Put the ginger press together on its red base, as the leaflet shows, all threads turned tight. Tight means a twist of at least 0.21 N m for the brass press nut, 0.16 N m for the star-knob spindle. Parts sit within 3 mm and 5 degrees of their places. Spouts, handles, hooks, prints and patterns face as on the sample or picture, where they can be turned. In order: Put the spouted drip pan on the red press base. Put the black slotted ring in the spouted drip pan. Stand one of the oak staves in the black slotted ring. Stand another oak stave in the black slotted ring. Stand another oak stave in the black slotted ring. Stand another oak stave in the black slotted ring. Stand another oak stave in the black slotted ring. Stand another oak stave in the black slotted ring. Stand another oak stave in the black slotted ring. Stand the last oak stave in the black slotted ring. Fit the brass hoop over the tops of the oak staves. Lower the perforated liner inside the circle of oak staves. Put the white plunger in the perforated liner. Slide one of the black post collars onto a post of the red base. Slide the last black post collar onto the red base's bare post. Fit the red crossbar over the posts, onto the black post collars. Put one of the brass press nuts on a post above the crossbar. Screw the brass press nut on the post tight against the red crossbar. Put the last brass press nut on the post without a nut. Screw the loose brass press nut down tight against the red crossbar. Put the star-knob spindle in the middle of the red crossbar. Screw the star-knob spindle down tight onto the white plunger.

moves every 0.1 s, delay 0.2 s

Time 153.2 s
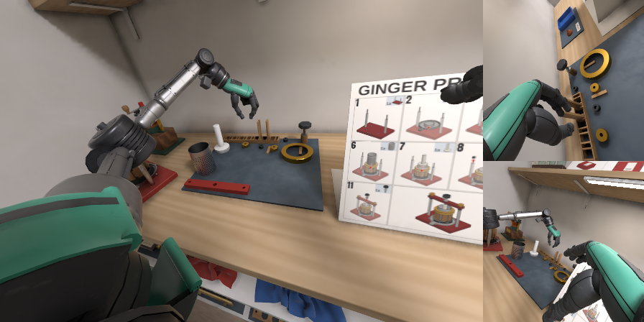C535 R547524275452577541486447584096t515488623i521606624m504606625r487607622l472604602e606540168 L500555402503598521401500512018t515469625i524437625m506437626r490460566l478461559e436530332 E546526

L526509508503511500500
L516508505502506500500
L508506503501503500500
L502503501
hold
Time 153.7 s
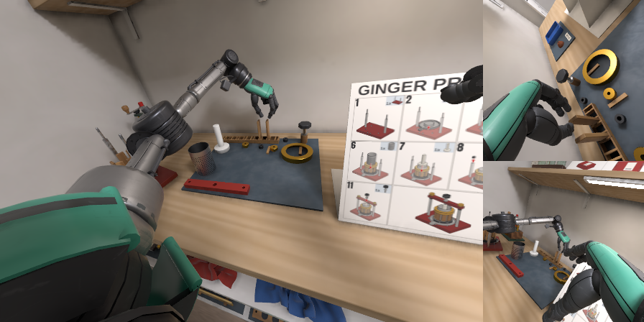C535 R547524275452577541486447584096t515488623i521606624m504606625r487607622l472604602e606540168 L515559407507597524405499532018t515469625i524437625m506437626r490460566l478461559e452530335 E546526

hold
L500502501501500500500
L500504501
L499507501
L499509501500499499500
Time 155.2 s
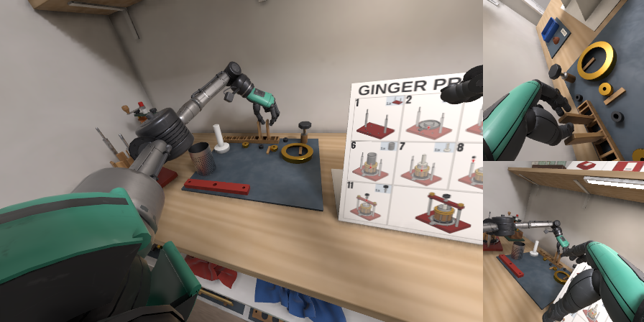C535 R547524275452577541486447584096t515488623i521606624m504606625r487607622l472604602e606540168 L515567407508596525405500532017t515469625i524437625m506437626r490460566l478461559e450533335 E546526

Lt500495500i500506500m500506500
Lt500495500i500506500m500506500
Lt500499500i500506500m500506500
Lt500495498i499502499m500502498
Lt501488496i498503498m500503497r500499498l501499498
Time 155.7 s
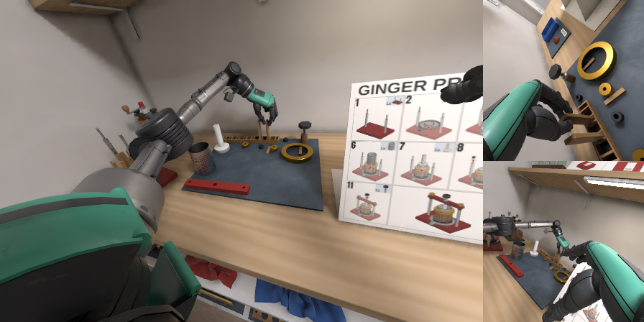C535 R547524275452577541486447584096t515488623i521606624m504606625r487607622l472604602e606540168 L515566407508596525405500532005t515465625i524444626m506445627r490460566l478461559e450533335 E546526

Lt502482493i498504497m499505496r500500497
Lt502484494i499506497l501499497
Li499508498m499508497r500500497
L500496500t501486495i499508497r500500497l501500498
L500493500r500500497l500500498
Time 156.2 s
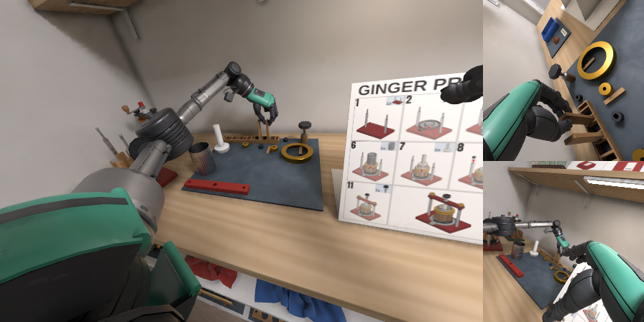C535 R547524275452577541486447584096t515488623i521606624m504606625r487607622l472604602e606540168 L515567407508596525405500532003t515462624i524443625m506444626r490460563l479460557e450533335 E546526

L500487499
L499483499r500500497l500500498
L496481497500500501500
L491481493500499502500i498507498r500499497l500499498
L483484487500498502500e472495496
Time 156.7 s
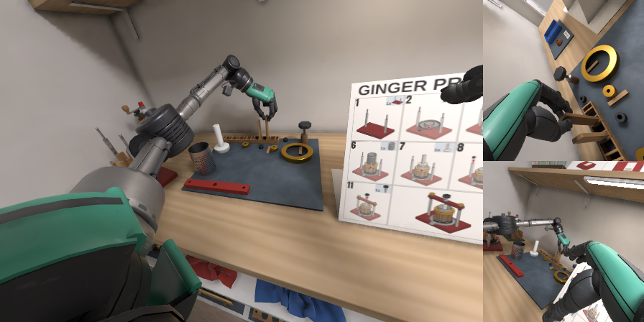C535 R547524275452577541486447584096t515488623i521606624m504606625r487607622l472604602e606540168 L514560407508596525405499532003t515462624i524444625m506445626r490460559l479460554e451531335 E546526

L474488481499497503500
L465493475498497503500m500508496r500499499l500499498
L460496471498496504500
L456498472498495505500
L454498476498495505500r499499499
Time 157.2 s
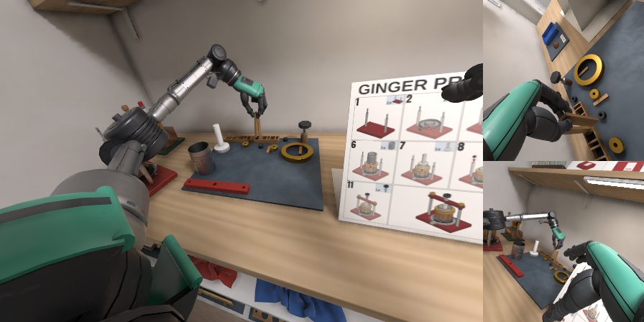C535 R547523275452577541486447584096t515488623i521606624m504606625r487607622l472604602e606540168 L500554396501597524404494526003t515462624i524444626m507445626r490459557l478459551e431531330 E546526

L452497484498494505500
L450496492498493505500
L449495499498492506500
L448495503499491506500
L448496502499490506500
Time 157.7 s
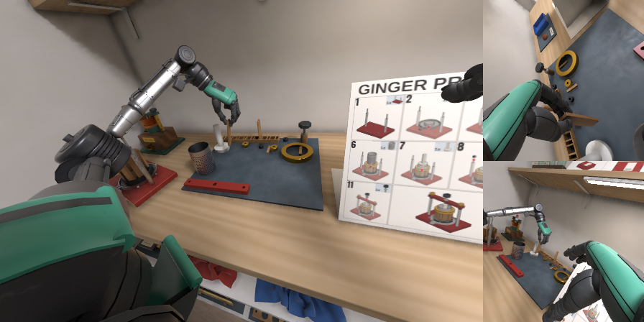C535 R547523275452577541486447584096t515488623i521606624m504606625r487607622l472604602e606540168 L474552389489597521402486515003t515462624i524444626m507445626r490458556l478458551e414533322 E546526

L447496499499490507500
L447496494499490507500
L448498491498491507500
L448499489498491506500
L448501488498492506500e484506485
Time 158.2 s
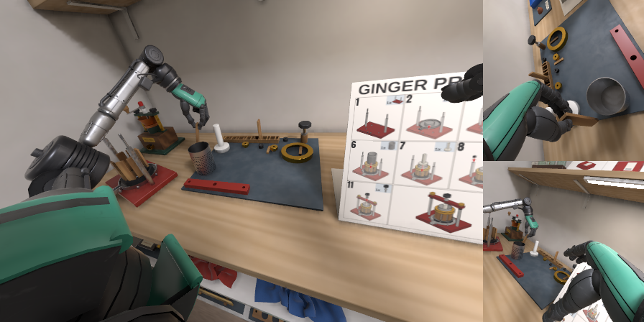C535 R547523275452577541486447584096t515488623i521606624m504606625r487607622l472604602e606540168 L445551387475595516403475498003t515462624i524444626m507445626r490458556l478458551e405534314 E546526

L448501487498492506500e486508485
L449502486498493505500
L451504486498494505500
L455506487497494505500
L465507490498495504500
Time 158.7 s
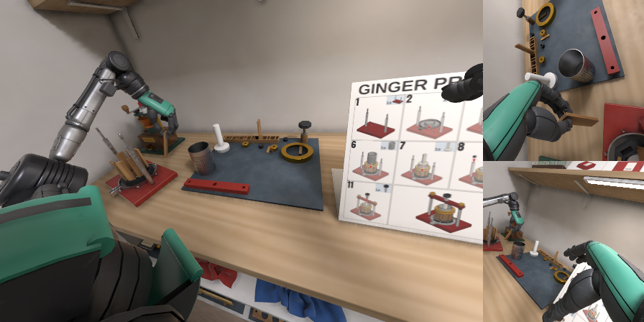C535 R547523275452577541486447584096t515488623i521606624m504606625r487607622l472604602e606540168 L417552380464593509407466486003t515462624i524444626m507445626r490458556l478458551e397537305 E546526

L475507493499497502500
L486506496499498501500
L493505498
L499503500500500501500
L500501500
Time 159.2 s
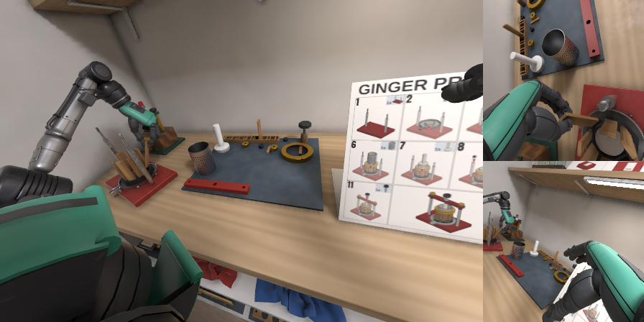C535 R547523275452577541486447584096t515488623i521606624m504606625r487607622l472604602e606540168 L405555377460592505409462481003t515462624i524444626m507445626r490458556l478458551e394538301 E546526

hold
hold
L495504498500501497500
L491507497500502494500
L493506499500502495500
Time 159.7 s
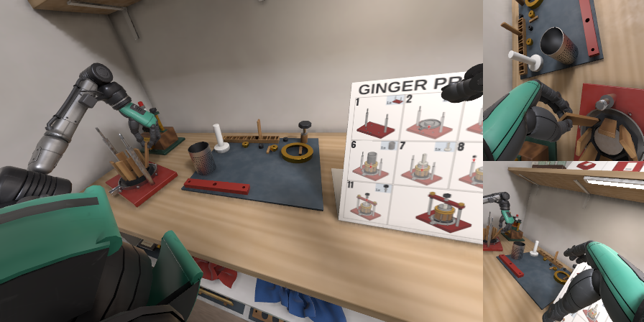C535 R547523275452577541486447584096t515488623i521606624m504606625r487607622l472604602e606540168 L404556376461592505409463482003t515462624i524444626m507445626r490458556l478458551e393539300 E546526

L499503502
L503501503
R501500500 L502500502501500499500
L497499498504501495500
L490497494507501490500
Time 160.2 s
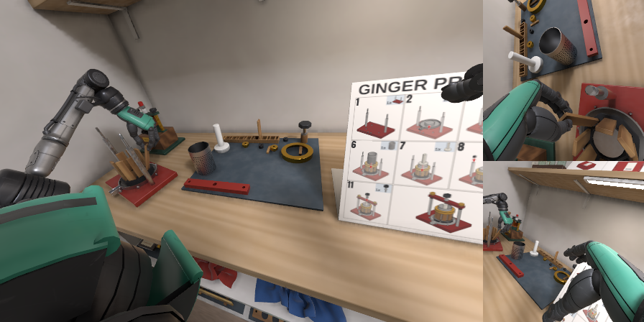C535 R547523275452577541486447584096t515488623i521606624m504606625r487607622l472604602e606540168 L403558377466594506407467483003t515462624i524444626m507445626r490458556l478458551e393539299 E546526

L486497491509501486500
L485498491509501484500e493517483
L485500490509501485500
L486501491509501486500
L489501493506501490500
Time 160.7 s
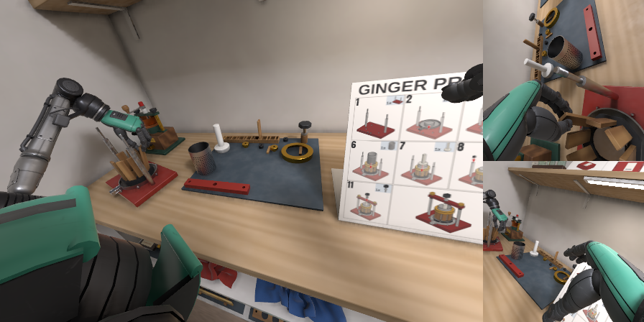C535 R547523275452577541486447584096t515488623i521606624m504606625r487607622l472604602e606540168 L398557374489597521402492482003t515462624i524444626m507445626r490458556l478458551e389546291 E546526

L493501496503500494500
L498501498
hold
L500500500500500500500
hold
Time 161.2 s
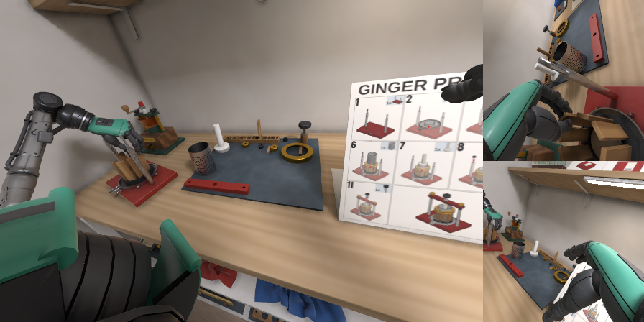C535 R547524275452577541486447584096t515488623i521606624m504606625r487607622l472604602e606540168 L395558372499596527402504483003t515462624i524444626m507445626r490458556l478458551e388549287 E546526

Lt502486495m499509495r500499500
L500501500500501500500
L500503499500502499500
L500505499
L499507499500501499500
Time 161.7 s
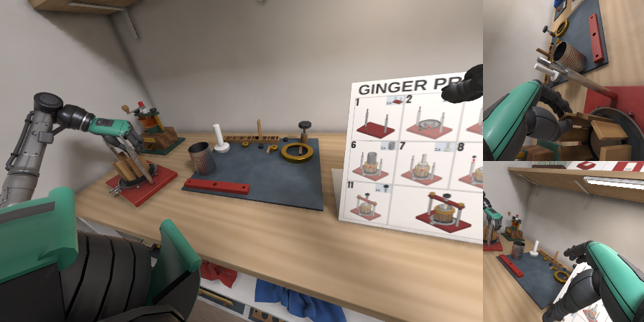C535 R547523275452577541486447584096t515488623i521606624m504606625r487607622l472604602e606540168 L395559372500596527401504484003t515463624i524444626m507445625r490457556l478458551e388549287 E546526

L499506500
L500505500t501490497i499505498m499506497
Lt500496499i500502499m500502499
Lt500501500i500499500m500499500
Lt500501500m500499500
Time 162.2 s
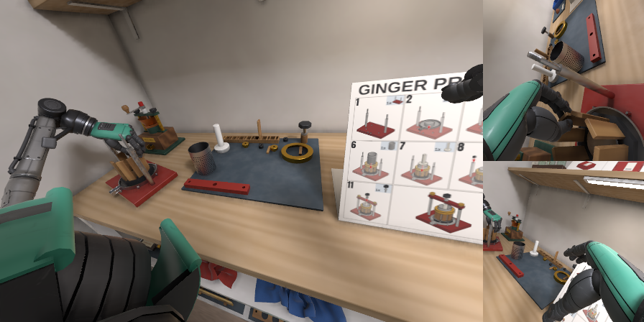C535 R547523275452577541486447584096t515488623i521606624m504606625r487607622l472604602e606540168 L395561372501596527401505485004t515463624i524444626m507445625r490457556l478458551e388550287 E546526

Lt500502500i500498500m500498500
Lt500502500i500497500m500498500
Lt500505500i500495500m500494500r500501501l500501501
Lt500504500r500500503
Lt500502500r500501504l500501504
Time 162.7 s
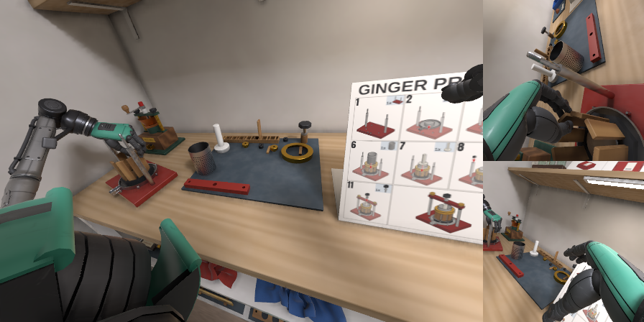C535 R547523275452577541486447584096t515488623i521606624m504606625r487607622l472604602e606540168 L395562372501596527401505485011t515467625i524440626m507441626r490457556l478459551e388550286 E546526

Lm499499500r500503504
Lr500502506l501501506
L500497500
L500493500500501500500t500501500i500499500m500499500r500500504l501501504
L503488501500502500500
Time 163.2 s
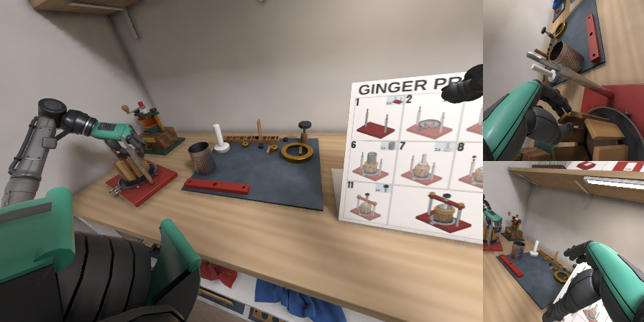C535 R547523275452577541486447584096t515488623i521606624m504606625r487607622l472604602e606540168 L395561372501596527401505485016t515469625i524438626m506437626r490460564l478460557e388550287 E546526

L507484504500503500500
L515482507500504501500r500500501l500500501
L525483511500505501500
L536488514500506501500
L543493517500507501500
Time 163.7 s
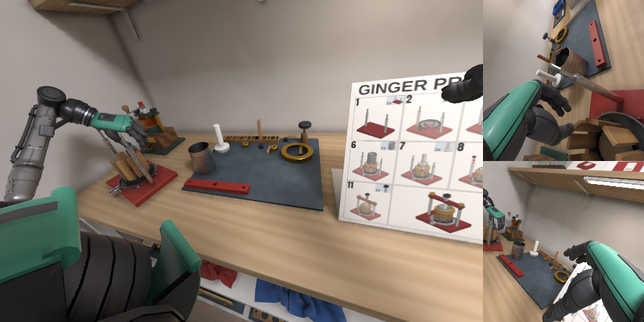C535 R547523275452577541486447584096t515488623i521606624m504606625r487607622l472604602e606540168 L401553375502596527401504491018t515470625i524437626m506436626r490460566l478461559e390546292 E546526

L548498518500506501500
L551501517500505501500
L552501516500505500500
L551501516500505500500
L551502517500505500500
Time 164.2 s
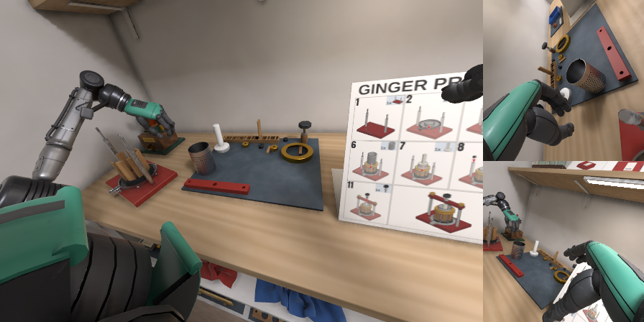C535 R547523275452577541486447584096t515488623i521606624m504606625r487607622l472604602e606540168 L427552383503597526400503502018t515470625i524437626m506436626r490460566l478461560e394542301 E546526

L551502517500505500500
L551502517501505501500
L552502517501506501500
L552502517501506500500
L551502517500505500500
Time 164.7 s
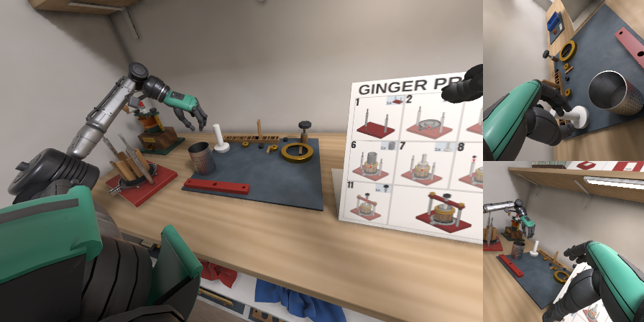C535 R547523275452577541486447584096t515488623i521606624m504606625r487607622l472604602e606540168 L454554392504597525401501512018t515470625i524437626m506436626r490460566l478461560e404536314 E546526

L551502517500505500500
L552502517501506500500e535488524
L552502517501506501500e538487523
L551502516501506501500e543487521
L549503516501505500500e545491518
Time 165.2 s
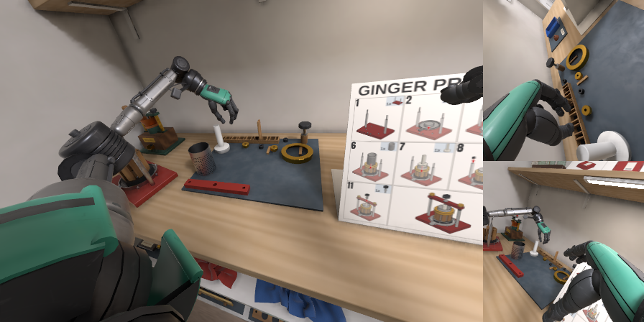C535 R548524275452577541486447583096t515488623i521606624m504606625r487607622l472604602e606540168 L482556402506597525402500522018t515470625i524437626m506436626r490460566l478461560e422530327 E546526

L547503516501505500500e548493514
L539505513501504500500e545494512
L529507509501503501500
L518507506501502500500
L509505503
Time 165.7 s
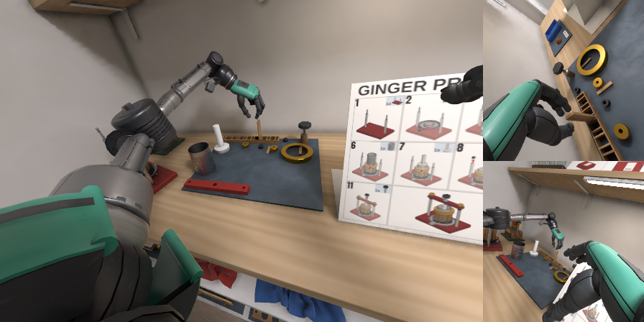C535 R547524275452577541486447584096t515488623i521606624m504606625r487607622l472604602e606540168 L504558409507597525405499530018t515470625i524437626m506436626r490460566l478461560e446526334 E546526

L502503501
hold
L500500500
hold
hold
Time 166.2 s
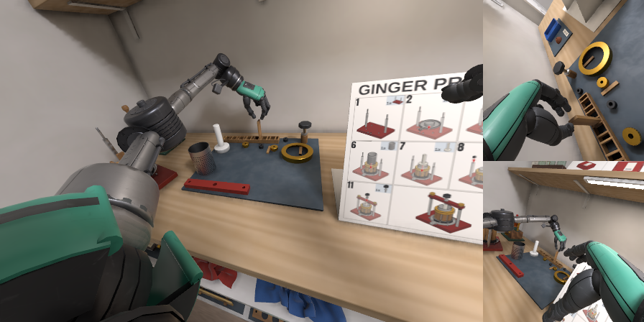C535 R547524275452577541486447584096t515488623i521606624m504606625r487607622l472604602e606540168 L506560410507597525405499531018t515470625i524437626m506436626r490460566l478461560e449527334 E546526

L499501500
L499503500500501500500
L499507500
L499509500
L499510501
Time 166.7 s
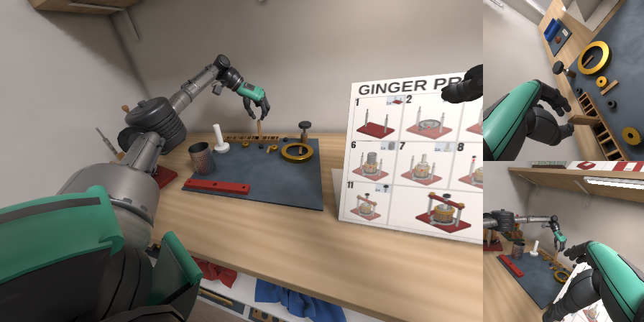C535 R547524275452577541486447584096t515488623i521606624m504606625r487607622l472604602e606540168 L506562410508597525405499532018t515470625i524437626m506436626r490460566l478461560e449527334 E546526

L500510500
L500508500500500501500
L499505500
hold
hold
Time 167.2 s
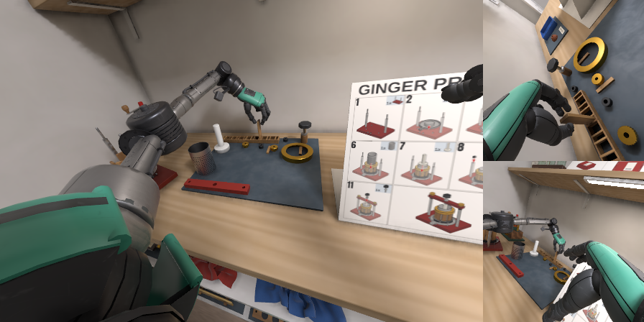C535 R547524275452577541486447584096t515488623i521606624m504606625r487607622l472604602e606540168 L506566410507597525405498532018t515470625i524437626m506436626r490460566l478461560e448529334 E546526

Lt500497500i500504500m500504500
Lt500495500i500506500m500506500
L500500500t500495500i500506500
Lt500495500i500507500m500506500
Lt500495500i500507500m500506500
Lt500499500i500507500m500506500
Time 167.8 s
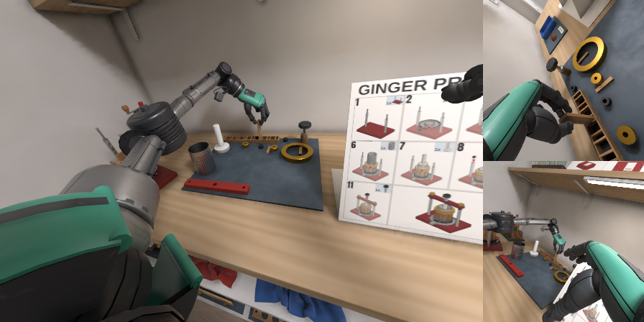C535 R547524275452577541486447584096t515488623i521606624m504606625r487607622l472604602e606540168 L506566410507597525405498532008t515465625i524442626m506442626r490460566l478461560e448529335 E546526

Lt500496498i499503498m500502498
Lt501489496i498505497m500503497r500500498l501500498
Lt502482494i498505497m499504497r500500497
Li498507497m499506497l501500497
Lr500500497l501500497
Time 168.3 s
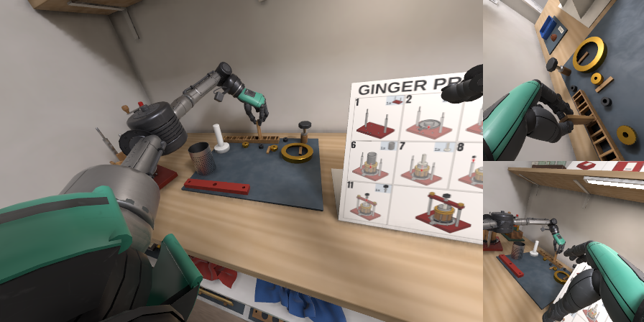C535 R547524275452577541486447584096t515488623i521606624m504606625r487607622l472604602e606540168 L506566410507597525405498532004t515464624i524446626m507445625r490460565l479461559e448529334 E546526

L500496499t502486495r500500497
L500492499l500500498
L500487500r500500497l500500498
L499483500
L496479497i499509497r500499497l500499498
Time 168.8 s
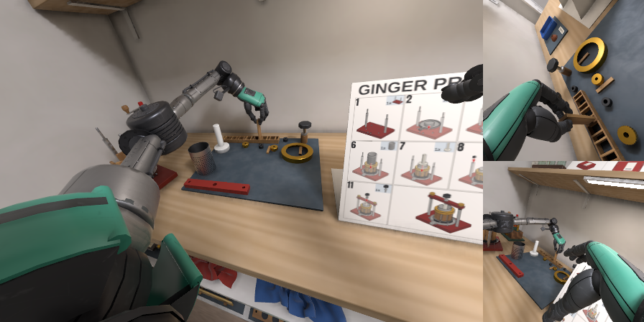C535 R547524275452577541486447584096t515488623i521606624m504606625r487607622l472604602e606540168 L506564410507597525405498532003t515463624i524445626m506445625r490460561l479461555e449528334 E546526

L490476494501498501500
L480475490501496503500
L472475485502495504500r500499498l500499498
L464476481502493505500e454496488
Re500500500 L458477478503492505500
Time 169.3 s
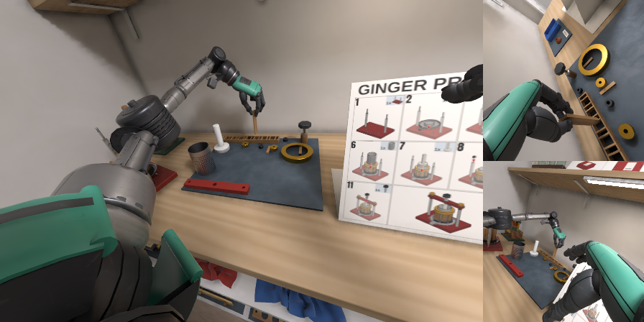C535 R547524275452577541486447584096t515488623i521606624m504606625r487607622l472604602e606540168 L500553407503596526404495528003t515463624i525446626m506445625r490459558l479460553e439525332 E546526

L454478477503493505500i497508497r500499499l500499499
L452482478502494505500
L452480481501495503500
L450483481500496503500
L448484481
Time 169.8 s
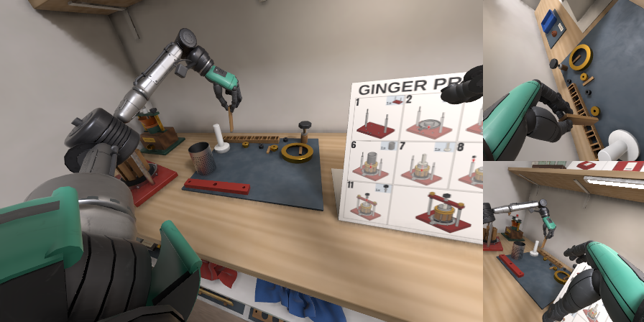C535 R547524275452577541486447584096t515488623i521606624m504606625r487607622l472604602e606540168 L477541396492594532402486515003t515463624i524445626m506445625r490458556l478458551e418528324 E546526

L448484482500498502500
L448485483500498502500
L449485483500498502500
L449486483500498502500
L450487483500498502500
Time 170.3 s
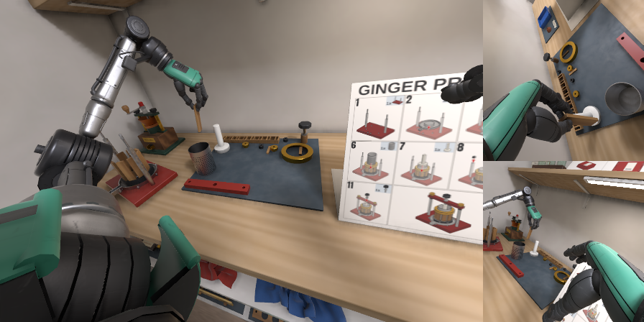C535 R547524275452577541486447584096t515488623i521606624m504606625r487607622l472604602e606540168 L450533387487594532402483510003t515463624i524445626m506445625r490458556l478458551e407533316 E546526

L460492486500498502500
L472496490500498502500
L478498493500499502500
L479498494500499502500
L475499492500498502500
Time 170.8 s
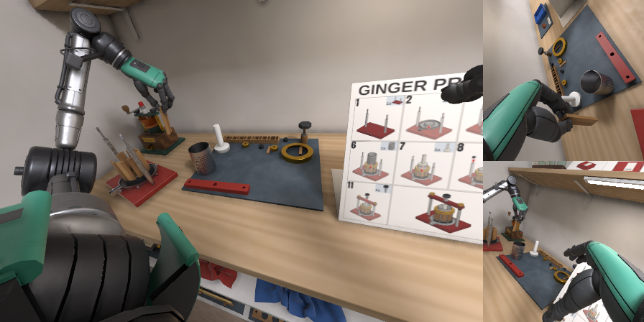C535 R547524275452577541486447584096t515488623i521606624m504606625r487607622l472604602e606540168 L429528380483593533402480506003t515463624i524445626m506445625r490458556l478458550e402536312 E546526

L464501487500496504500
L454504483501494505500e478496470
L451510483502493505500e476496465
L453517485501493505500e477494460
L457524488501493505500e478489454
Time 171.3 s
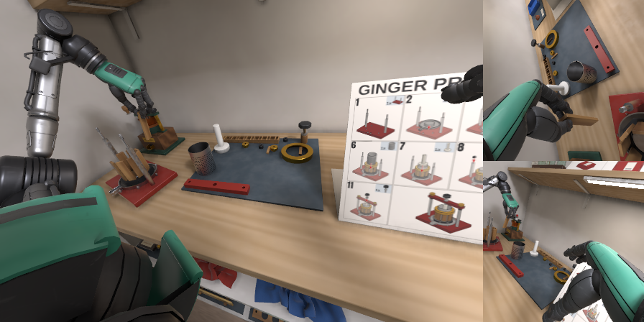C535 R547524275452577541486447584096t515488623i521606624m504606625r487607622l472604602e606540168 L410529374475591532403474498003t515463624i524445626m506445625r490458556l478458550e393534300 E546526

L461531490501493506500e482490456
L465536492501493506500e487498464
L470538494501493505500
L476533496501494504500
L484526497
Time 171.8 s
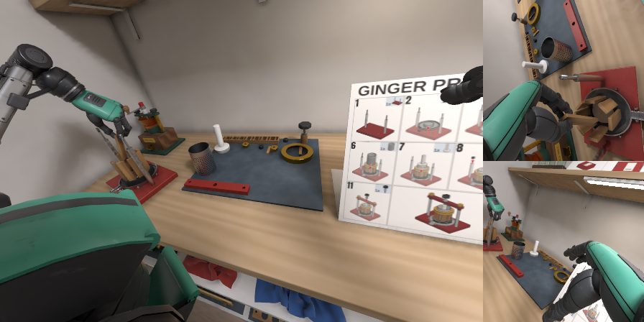C535 R548524275452577541486447584096t515488623i521606624m504606625r487607622l472604602e606540168 L388545368462587530408464486003t515463624i524445626m506445625r490458556l478458550e385532280 E546526

L491517498500498501500
L497509499
L499503499
hold
L500500500
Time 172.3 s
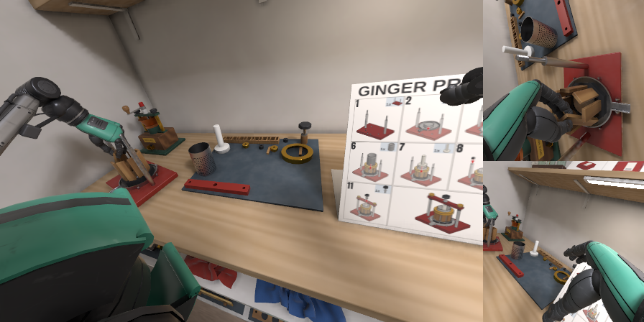C535 R548524275452577541486447584096t515488623i521606624m504606625r487607622l472604602e606540168 L382556367457586528410462481003t515463624i524445626m506445625r490458556l478458550e384535276 E546526

hold
L501500501
L502503502501499499500
L503505502
L503506501
L502504500
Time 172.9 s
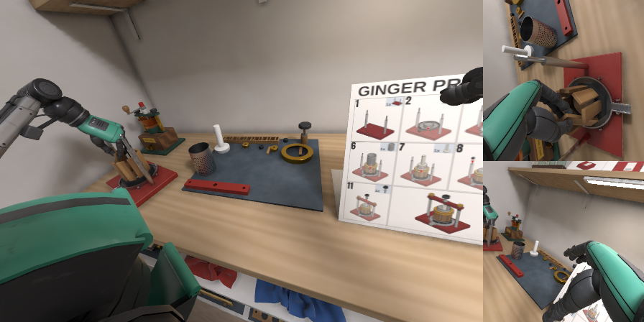C535 R548524275452577541486447584096t515488623i521606624m504606625r487607622l472604602e606540168 L382557367458586528409463480003t515463624i524445626m506445625r490458556l478458550e384535276 E546526

L502502499
L503501498
L503501498
L501500498500499498500
L495498499500499492500
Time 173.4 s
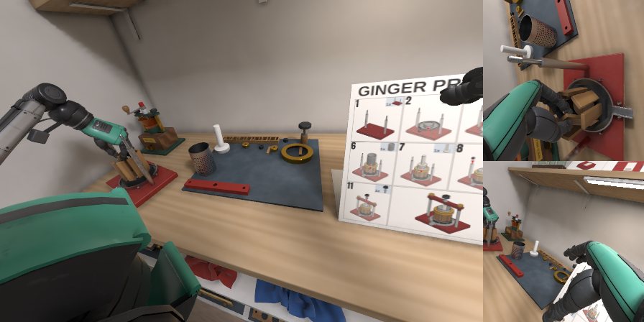C535 R548524275452577541486447584096t515488623i521606624m504606625r487607622l472604602e606540168 L384559367458586529409463480003t515463624i524445626m506445625r490458556l478458550e384536275 E546526

L489497500500499487500
L485497501500499483500
L483497502499499482500
L483498502499500483500
L485500502499500485500
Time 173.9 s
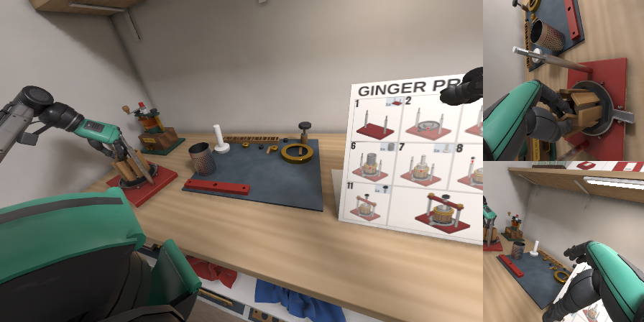C535 R548524275452577541486447584096t515488623i521606624m504606625r487607622l472604602e606540168 L380558367476593528404481478003t515463624i524445626m506445625r490458556l478458550e385538278 E546526

L490501501499500490500
L494501500500500495500
hold
L499500500
L500500500
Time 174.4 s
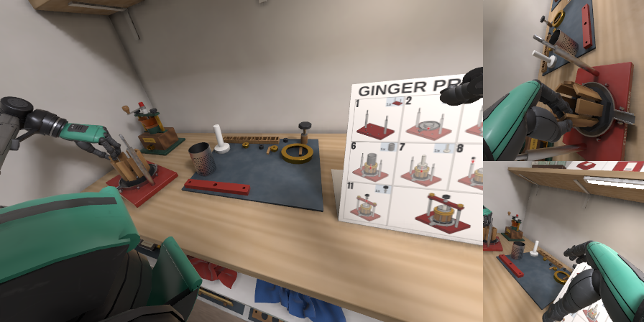C535 R548524275452577541486447584096t515488623i521606624m504606625r487607622l472604602e606540168 L375558368494596526402500478003t515463624i524445626m506445625r490458556l478458550e386538283 E546526

hold
hold
L499502500500500499500
L499504499
L499506499501500499500
L499507499501501499500
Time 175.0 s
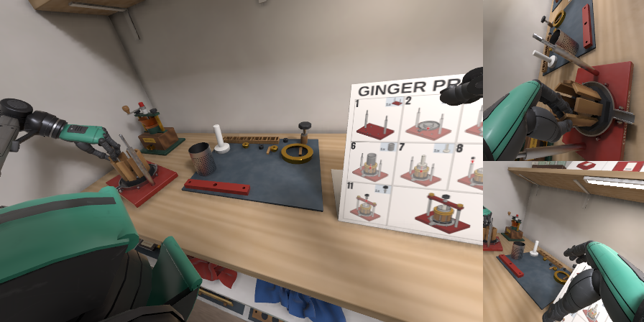C535 R548524275452577541486447584096t515488623i521606624m504606625r487607622l472604602e606540168 L374559368495596526402501478003t515463624i524445626m506445625r490458556l478458550e386539283 E546526

L499506499
L500504500t501491497i499506497m500504498r500499500
L500502500t500498500i500501500m500501500r500499500
Lt500501500i500499500m500499500r500501500
Lt500501500i500498500m500498500r500501500
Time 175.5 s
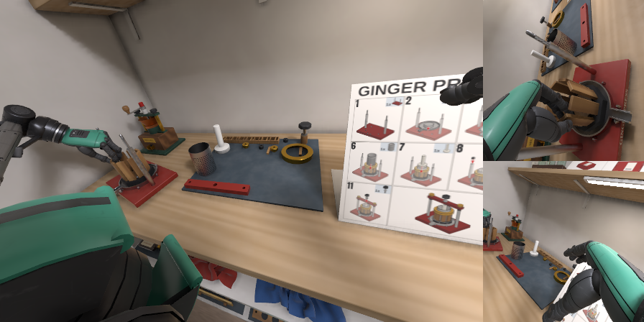C535 R548524275452577541486447584096t515488623i521606624m504606625r487607622l472604602e606540168 L374562367496596527402502479004t514464624i524445626m506444626r490457556l478458550e386540283 E546526

Lt500502500i500498500m500498500
Lt500502500i500497500m500497500
Lt501505500i500493500m500495500r500501502l500501501
Lt501503500i500494500r500501504l501502505
Li500496500r500501507l500501504
